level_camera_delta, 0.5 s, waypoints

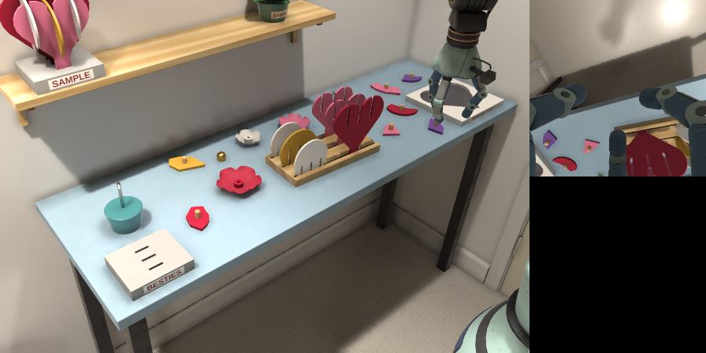R 389 536 975, 1 100 0, -99 1 16, 53, tips 0 -41 147, 27 16 147, -27 16 147. Base. Camera 1545, 0 59 81, 100 -1 0

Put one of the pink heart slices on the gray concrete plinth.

R445513535501544501467t500518497i482490495m518490495
